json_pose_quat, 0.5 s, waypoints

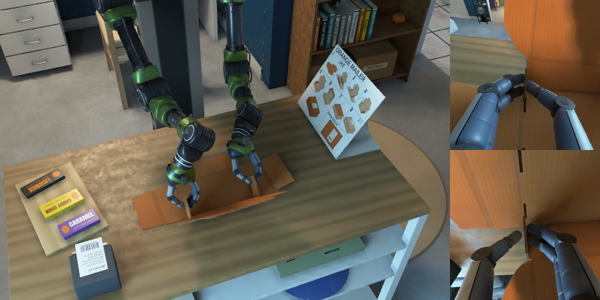R 729 -174 58, 19 0 -98, -2 100 0, 8, tips 0 -14 145, 12 12 146, -12 12 146. L 712 57 57, 90 1 -44, 1 -100 0, 0, tips 0 7 144, 12 -7 146, -12 -7 146. Base. Camera 1705 -360 1241, -68 22 -70, 33 94 -2
{"right": {"position": [0.729, -0.174, 0.058], "rotation": [0.096, -0.011, 0.995, -0.001], "gripper": 0.008, "thumb": [0.000, -0.014, 0.145], "index": [0.012, 0.012, 0.146], "middle": [-0.012, 0.012, 0.146]}, "left": {"position": [0.712, 0.057, 0.057], "rotation": [0.002, -0.849, -0.005, -0.528], "gripper": 0.000, "thumb": [0.000, 0.007, 0.144], "index": [0.012, -0.007, 0.146], "middle": [-0.012, -0.007, 0.146]}, "base": [0.000, 0.000, 0.000]}

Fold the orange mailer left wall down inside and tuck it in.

{"right": {"gripper": 0.000, "thumb": [0.000, 0.002, 0.139], "index": [0.012, -0.001, 0.142], "middle": [-0.012, -0.001, 0.142]}, "left": {"position": [0.712, 0.057, 0.051], "rotation": [0.002, -0.852, -0.004, -0.523], "thumb": [0.000, -0.019, 0.128], "index": [0.012, 0.016, 0.133], "middle": [-0.012, 0.014, 0.135]}}
